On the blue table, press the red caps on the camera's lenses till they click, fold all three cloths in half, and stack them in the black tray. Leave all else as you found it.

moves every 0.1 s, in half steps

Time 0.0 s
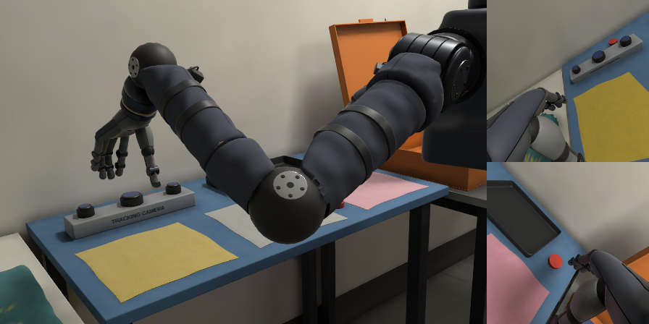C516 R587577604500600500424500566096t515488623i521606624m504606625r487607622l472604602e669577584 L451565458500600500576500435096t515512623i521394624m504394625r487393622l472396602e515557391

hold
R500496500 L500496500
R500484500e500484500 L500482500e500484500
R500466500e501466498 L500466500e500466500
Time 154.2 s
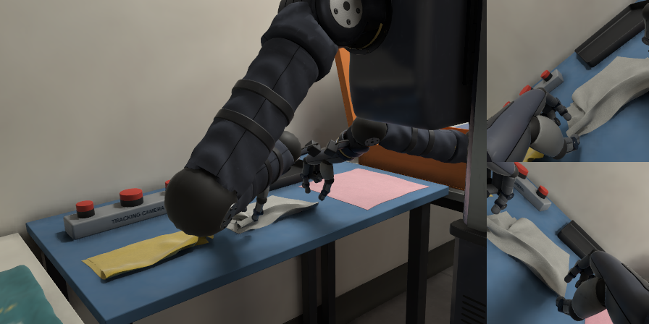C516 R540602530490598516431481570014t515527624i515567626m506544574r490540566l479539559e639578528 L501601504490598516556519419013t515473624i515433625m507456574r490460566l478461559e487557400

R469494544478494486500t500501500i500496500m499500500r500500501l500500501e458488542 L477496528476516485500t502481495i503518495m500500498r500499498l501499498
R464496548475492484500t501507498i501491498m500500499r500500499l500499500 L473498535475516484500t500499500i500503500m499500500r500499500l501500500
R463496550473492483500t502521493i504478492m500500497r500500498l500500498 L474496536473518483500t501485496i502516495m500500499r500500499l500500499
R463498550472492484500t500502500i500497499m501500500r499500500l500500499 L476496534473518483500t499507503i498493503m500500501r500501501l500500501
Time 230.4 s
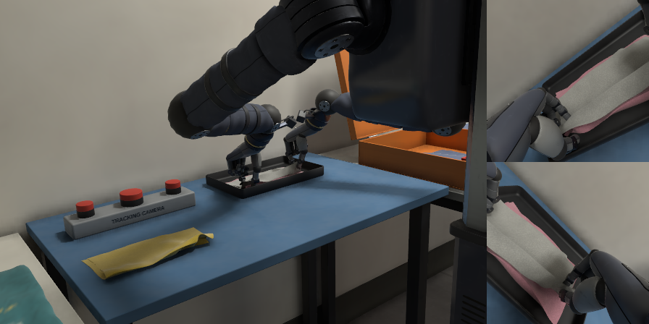C516 R537606605500600500427500568000t515539623i516554624m506545563r490543556l478542551e627565554 L500607571500600500564500423015t515474624i515432625m506457574r490460566l479461559e476543483

hold
Lt500499500
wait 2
L498498499495500497500t500501500
L496498500490500493500t500499500i500501500
L496496502488500492500t501495499i501505499r500500499l500500499
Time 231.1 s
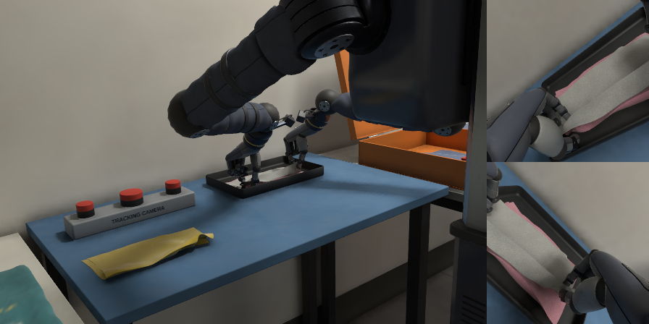C516 R537606605500600500427500568000t515539623i516554624m506545563r490543556l478542551e627565554 L500607571503600496564495424015t515474624i515432625m506457574r490460566l479461560e476542483

L497494505490500493500t500497500i500503500r499500500l501500500
L497494505493500496500t501492498i501508498
L497498505t502478492i503522492m500500498r500499498l500500498
L495500504t505463482i507536481m500500497r500500497l500500497
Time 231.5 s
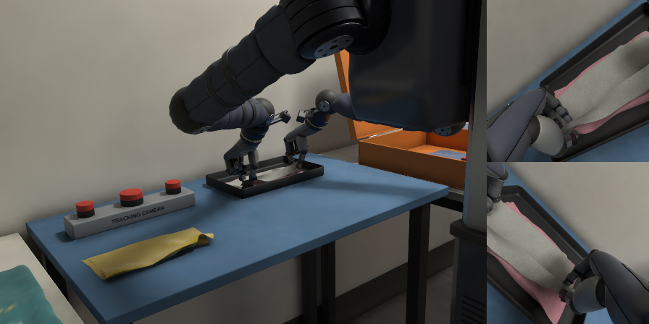C516 R537606605500600500427500568000t515539623i516554624m506545563r490543556l478542551e627565554 L499607572506599491564489424000t516464622i516443623m506457573r490460565l479461559e477541485

L496500502t505464480i507533480
L499500502m500500497r500500497l501499497
Lt505466481i507531481m500500497r500500497
L500500500i507531482m500500497l501499498
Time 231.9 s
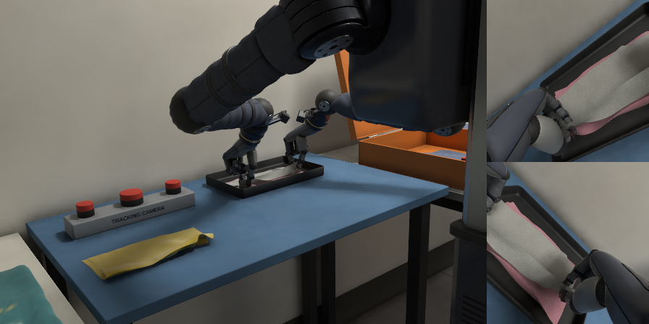C516 R537606605500600500427500568000t515539623i516554624m506545563r490543556l478542551e627565554 L499607572506599491564489424000t516460621i517445622m506456570r490460561l479460555e477541485

Lt504471485i506528485m500500497r500499497l500500498
Lt503474488i505525488m500500497l500500498
Lt502481493i504518492m500500497r500499497l500500498
Lt501487496i502512496m500500497l500499498
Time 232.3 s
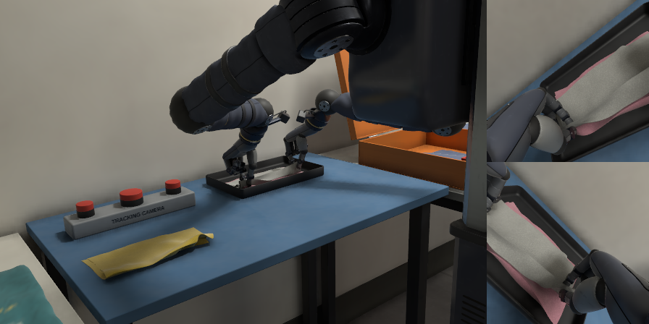C516 R537606605500600500427500568000t515539623i516554624m506545563r490543556l478542551e627565554 L499607572506599491564489424000t516461622i516446624m506456566r490459558l479460553e477541485

Lt500491498i501509498m500500497r500499498
Lt500494499i501506499m500499498
Lt500495499i501504499r500499499l500499499
Lt500496499i501503499m500499500r499499500l500499500
Lt499497499i500502499m500500502r500500502l501500502
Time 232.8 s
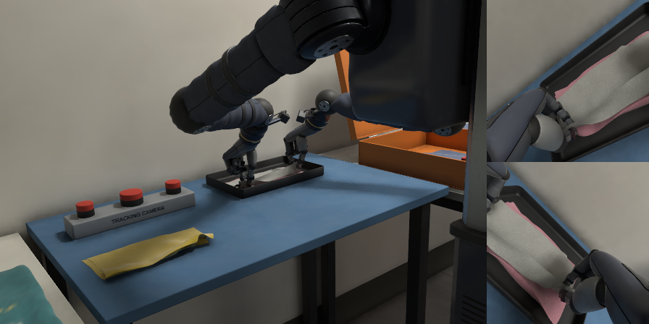C516 R537606605500600500427500568000t515539623i516554624m506545563r490543556l478542551e627565554 L499607572506599491564489424000t516462624i517445625m506455563r490458556l478458551e477541485

Lt500494498i501505498m500501503r500500503l501501503
Lt500488496i501511496
Lt501485494i502514494m501500500r500499500l500500499
Lm500499498r500499498
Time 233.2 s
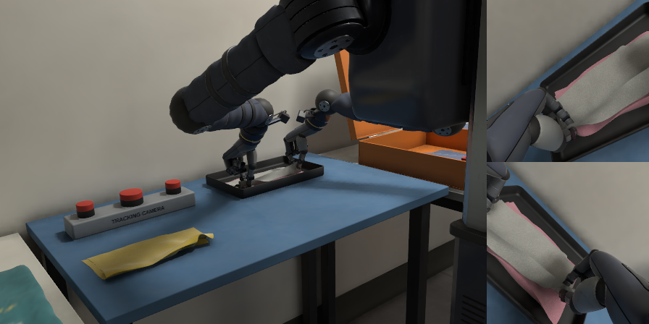C516 R537606605500600500427500568000t515539623i516554624m506545563r490543556l478542551e627565554 L499607572506599491564489424000t516461624i516446624m507456565r490458559l479459553e477541485

Lt501485494
Lm500499498r499500498l500499499
hold
hold
R499486502 L497484505507500504500
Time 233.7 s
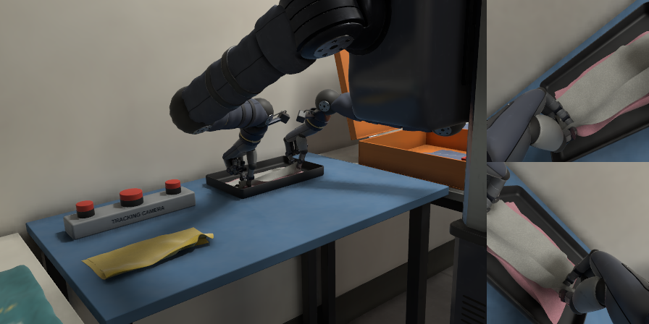C516 R537605605500600500426500568000t515539623i516554624m506545563r490543556l478542551e627565554 L498606572506599492564490424000t516461623i516446624m507455563r489457556l478458551e477541485

R496472502 L495468511512500508500r500499499
R496468502 L492466512512500508500
R496474502 L493472510510500507500e492486502
R499486502 L496482507
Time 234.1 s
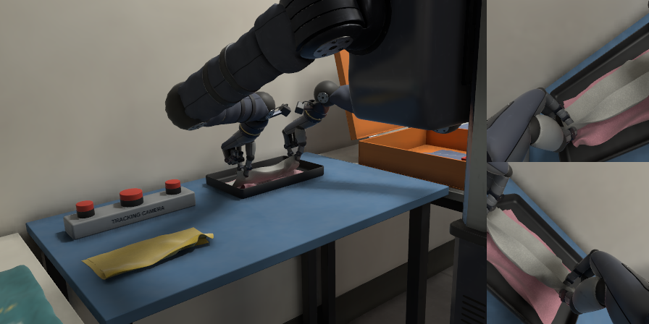C516 R536599606500600500427499568000t515539623i516554624m506545563r490543556l478542551e626563555 L497599575500600500564500423000t516461623i516446624m507455563r490457556l478458551e475539485

hold
hold
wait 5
R497486505 L496486507502500501500
R491470511503500502500 L491472513503500502500
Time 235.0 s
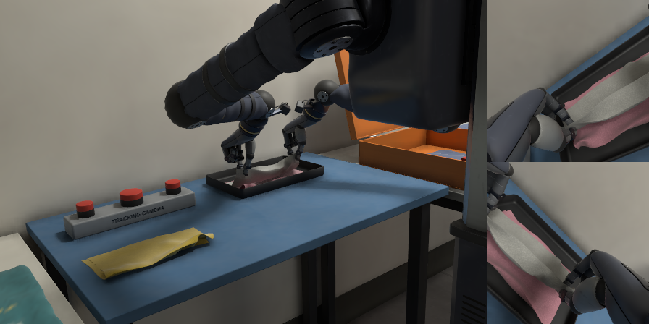C516 R536598606500600500427500568000t515539623i516554624m506545563r490543556l478542551e625563556 L496598576500600500564500423000t516461623i516446624m507455563r490457556l478458551e475538485

R487458516505500503500 L485460519505500503500
R486454517505500503500 L484454521505500503500
R486450517505500503500 L484450521507498504500
R489448514505500503500 L488448518506500506500
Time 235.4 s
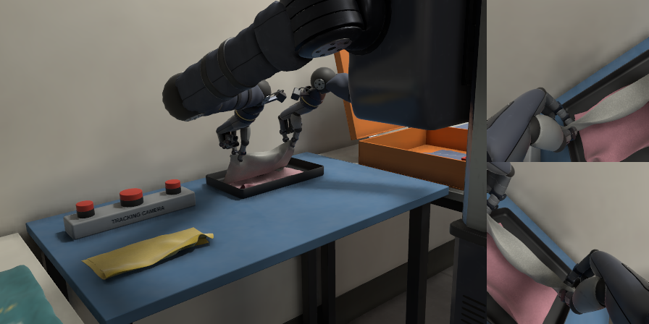C516 R533588610497600504427495568000t515539623i516554624m506545563r490543556l478542551e623560559 L493589580497600504565505424000t516461623i516446624m507455563r490457556l478458551e474534487

R492442512507500504500 L490442515506500506500
R495438508507500504500 L493436510507500504500e488466507
R497436505507500504500 L494436506507500504500
R499440502505500503500 L496440502505500503500
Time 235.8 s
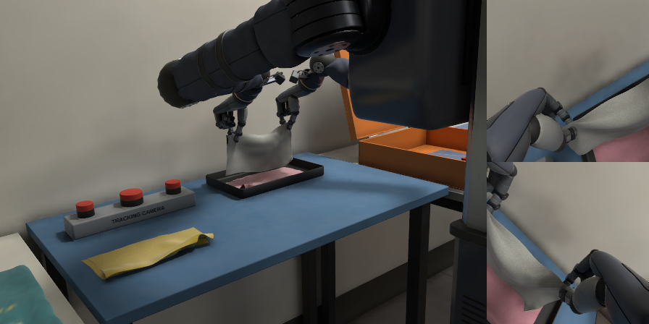C516 R531575612494599509427489567000t515539623i516554625m506545563r490543556l478542551e621557562 L491575583493599509564511424000t516461623i516446624m507455563r490457556l478458551e472528488

R499454502505500503500 L499454502503500502500
R499470502 L499468502
R500484500 L500484500502500501500
R500494500
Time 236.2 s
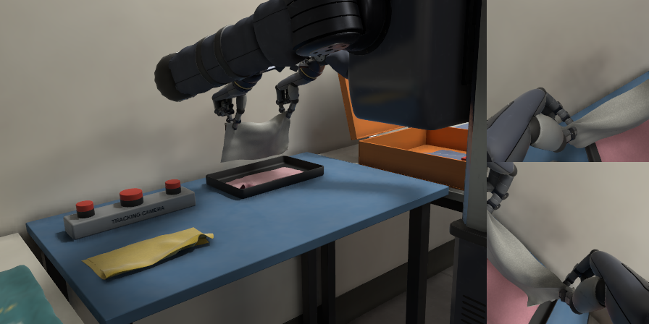C516 R531567612492599511427487567000t515539623i516554625m506545563r490543556l478542551e621555564 L491567583492599511564514424000t516461623i516446624m507455563r490457556l478458551e471525488

hold
hold
hold
hold
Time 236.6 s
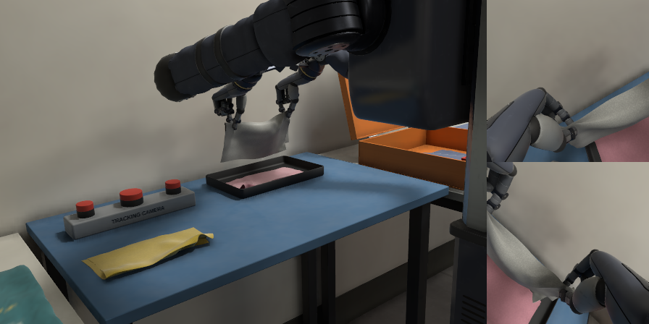C516 R531567612492599511427487567000t515539623i516554625m506545563r490543556l478542551e621555564 L491568583492599511564514424000t516461623i516446624m507455563r490457556l478458551e471525488

hold
hold
hold
hold
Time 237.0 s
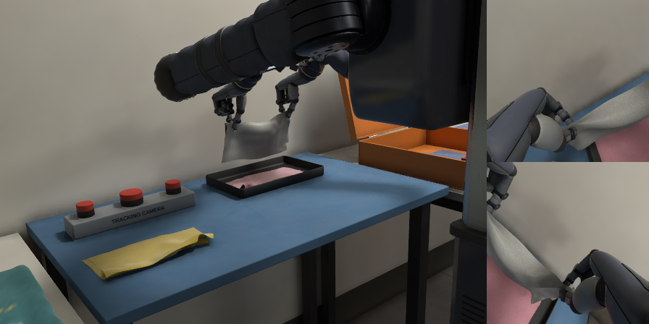C516 R531567612492599511427487567000t515539623i516554625m506545563r490543556l478542551e621555564 L491568583492599511564514424000t516461623i516446624m507455563r490457556l478458551e471525488

hold
hold
hold
hold
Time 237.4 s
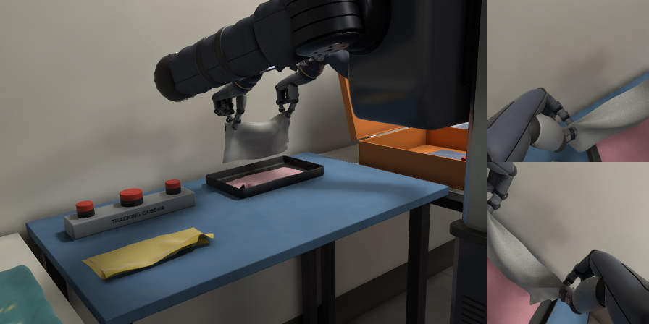C516 R531567612492599511427487567000t515539623i516554625m506545563r490543556l478542551e621555564 L491568583492599511564514424000t516461623i516446624m507455563r490457556l478458551e471525488

hold
hold
hold
hold
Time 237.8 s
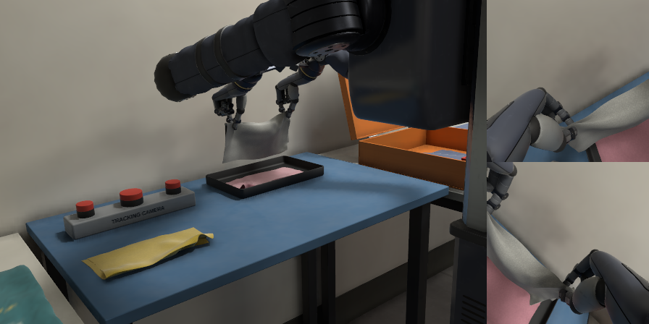C516 R531567612492599511427487567000t515539623i516554625m506545563r490543556l478542551e621555564 L491568583492599511564514424000t516461623i516446624m507455563r490457556l478458551e471525488

hold
hold
hold
hold
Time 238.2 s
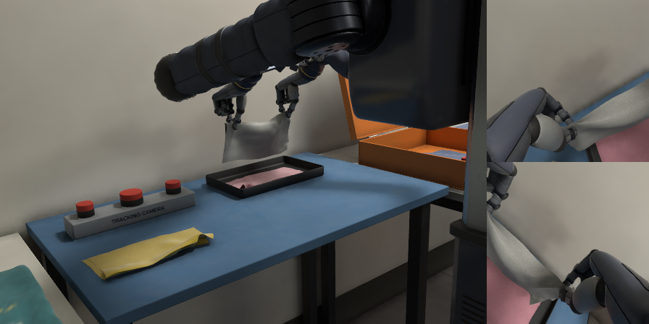C516 R531567612492599511427487567000t515539623i516554625m506545563r490543556l478542551e621555564 L491568583492599511564514424000t516461623i516446624m507455563r490457556l478458551e471525488

hold
hold
hold
hold
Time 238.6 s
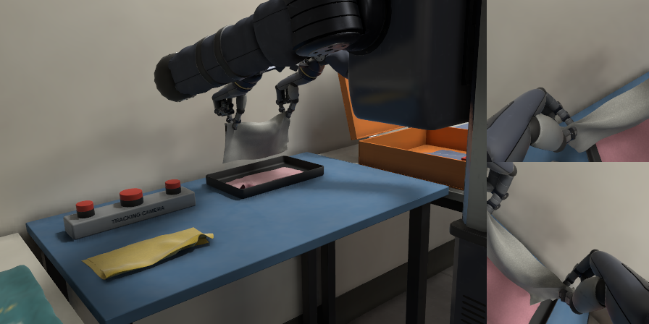C516 R531567612492599511427487567000t515539623i516554625m506545563r490543556l478542551e621555564 L491568583492599511564514424000t516461623i516446624m507455563r490457556l478458551e471525488

hold
hold
hold
hold
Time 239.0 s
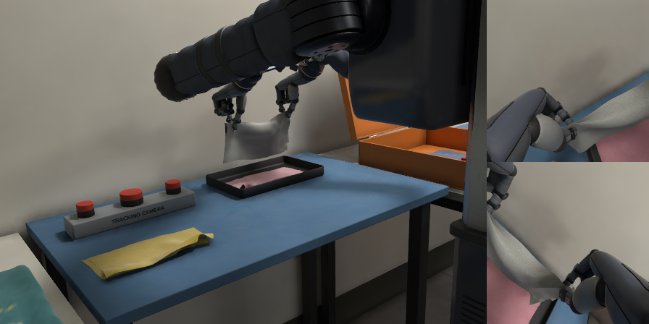C516 R531567612492599511427487567000t515539623i516554625m506545563r490543556l478542551e621555564 L491568583492599511564514424000t516461623i516446624m507455563r490457556l478458551e471525488

hold
hold
hold
hold
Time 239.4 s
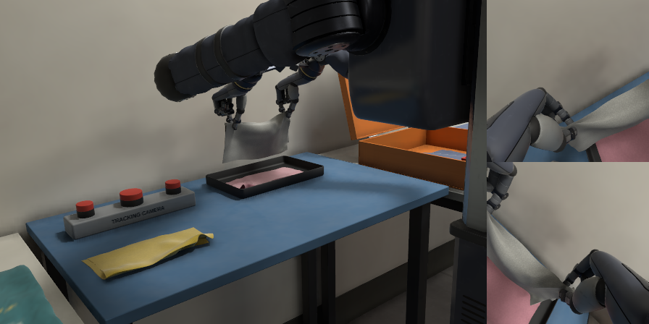C516 R531567612492599511427487567000t515539623i516554625m506545563r490543556l478542551e621555564 L491568583492599511564514424000t516461623i516446624m507455563r490457556l478458551e471525488

hold
hold
hold
hold
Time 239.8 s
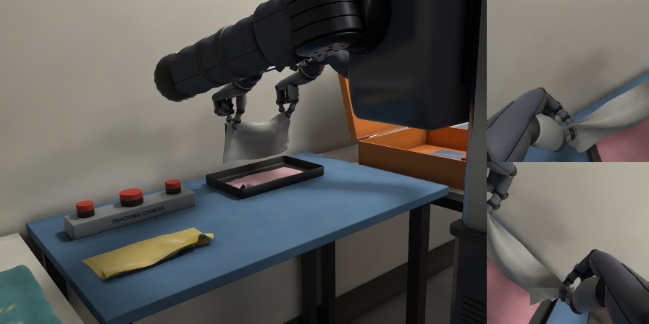C516 R531567612492599511427487567000t515539623i516554625m506545563r490543556l478542551e621555564 L491568583492599511564514424000t516461623i516446624m507455563r490457556l478458551e471525488

hold
hold
hold
hold
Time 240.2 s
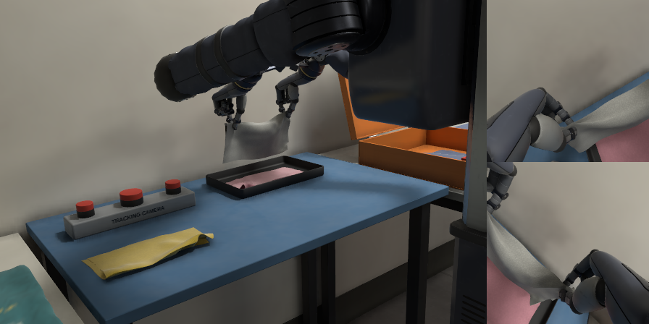C516 R531567612492599511427487567000t515539623i516554625m506545563r490543556l478542551e621555564 L491568583492599511564514424000t516461623i516446624m507455563r490457556l478458551e471525488

hold
hold
hold
hold
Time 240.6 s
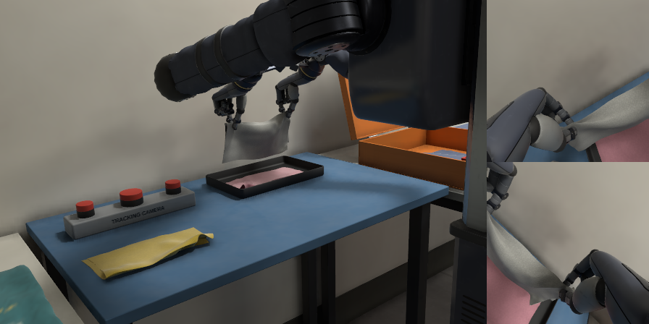C516 R531567612492599511427487567000t515539623i516554625m506545563r490543556l478542551e621555564 L491568583492599511564514424000t516461623i516446624m507455563r490457556l478458551e471525488

hold
hold
hold
hold
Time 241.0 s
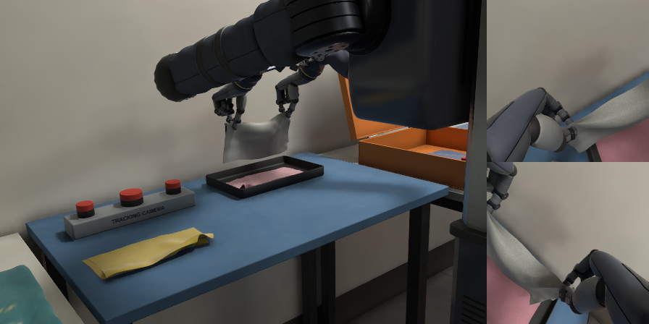C516 R531567612492599511427487567000t515539623i516554625m506545563r490543556l478542551e621555564 L491568583492599511564514424000t516461623i516446624m507455563r490457556l478458551e471525488

hold
hold
hold
hold
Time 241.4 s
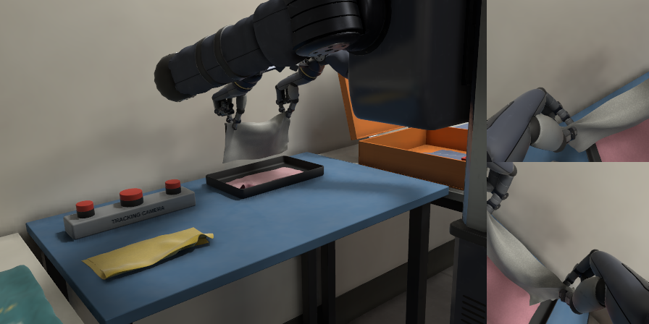C516 R531567612492599511427487567000t515539623i516554625m506545563r490543556l478542551e621555564 L491568583492599511564514424000t516461623i516446624m507455563r490457556l478458551e471525488

hold
hold
hold
hold
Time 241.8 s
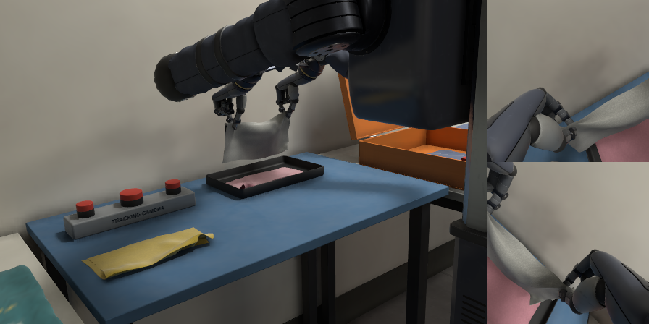C516 R531567612492599511427487567000t515539623i516554625m506545563r490543556l478542551e621555564 L491568583492599511564514424000t516461623i516446624m507455563r490457556l478458551e471525488

hold
hold
hold
hold
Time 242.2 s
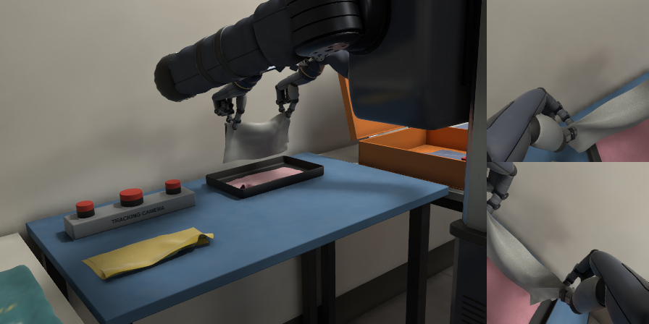C516 R531567612492599511427487567000t515539623i516554625m506545563r490543556l478542551e621555564 L491568583492599511564514424000t516461623i516446624m507455563r490457556l478458551e471525488

hold
hold
hold
hold
